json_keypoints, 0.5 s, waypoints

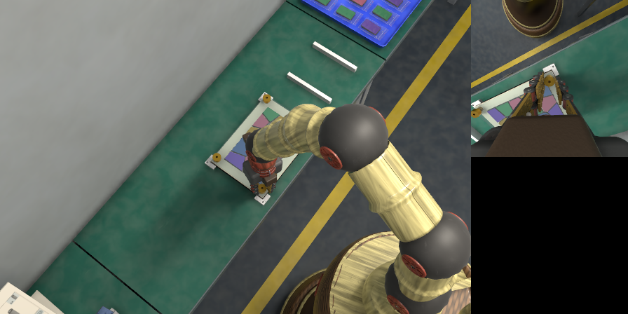R 440 -181 61, -1 1 -100, 62 79 0, 24. Base. Camera 261 308 1520, 18 -34 -92, -92 -40 -3
{"arm": {"points": [441.0, -181.3, 181.0, 426.7, -197.7, 61.0, 453.7, -163.3, 61.1]}, "base": [0.0, 0.0, 0.000]}

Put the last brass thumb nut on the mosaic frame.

{"arm": {"points": [441.6, -182.2, 176.3, 428.7, -197.3, 56.2, 453.4, -165.8, 56.3]}, "base": [-0.1, 0.1, 0.000]}
